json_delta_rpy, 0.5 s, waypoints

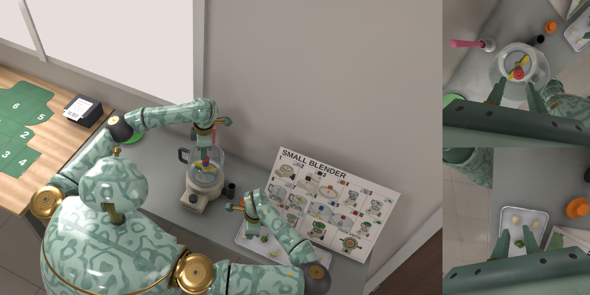R 387 -302 57, 0 0 -100, 93 38 0, 28. L 521 -48 224, 0 -1 -100, -87 -49 0, 42. Base. Camera -243 -409 1318, 58 22 -78, 42 -91 5

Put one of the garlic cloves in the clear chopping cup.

{"right": {"position": {"x": 0.1, "y": 0.4, "z": -6.9}, "rotation": {"roll": 0.0, "pitch": -0.3, "yaw": 0.0}}, "left": {"position": {"x": 0.8, "y": 32.3, "z": 14.4}, "rotation": {"roll": 0.2, "pitch": 0.5, "yaw": 45.4}, "grip": 0.43}, "base": {"forward": -0.3, "left": -0.1, "turn_left": 0.0}}
